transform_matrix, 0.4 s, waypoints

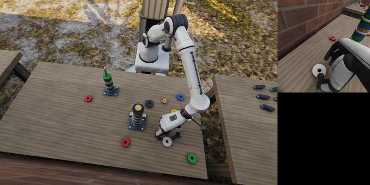R 758 162 38, 40 7 -91, 19 -98 0, 33, tips 22 28 161, 22 104 163, 9 61 105, -14 57 94, -30 56 85. Base. Camera 922 -24 853, -49 -2 -87, -11 99 4
matrix: 0.895 0.187 0.404 0.758 0.173 -0.982 0.073 0.162 0.410 0.005 -0.912 0.038; gripper: 0.033; thumb: 0.022 0.028 0.161; index: 0.022 0.104 0.163; middle: 0.009 0.061 0.105; ring: -0.014 0.057 0.094; little: -0.030 0.056 0.085
base: 0.000 0.000 0.000

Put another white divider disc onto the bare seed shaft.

matrix: 0.885 0.214 0.413 0.768 0.193 -0.977 0.092 0.170 0.423 -0.002 -0.906 0.025; ring: -0.014 0.057 0.093; little: -0.031 0.056 0.084
